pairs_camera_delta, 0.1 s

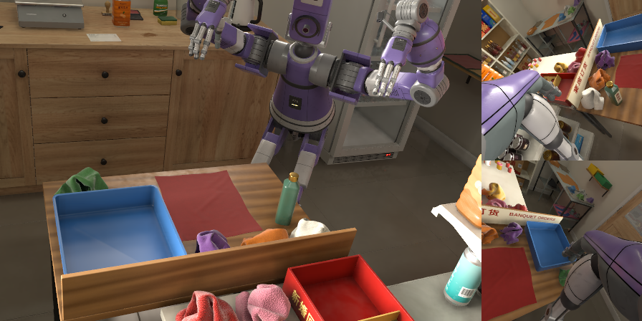R -91 -321 1444, -16 84 52, -37 44 -82, 96, tips 15 -12 123, 21 106 124, 4 106 125, -13 107 122. L 400 -216 1421, -16 84 52, 37 -44 82, 96, tips 15 12 123, 21 -106 124, 4 -106 125, -13 -107 122. Base. Camera 927, 16 -84 -52

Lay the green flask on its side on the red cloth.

R: position x=+0 y=+0 z=+0 | L: position x=+0 y=+0 z=+0 | base forward=+4 left=-22 turn_left=+1.8
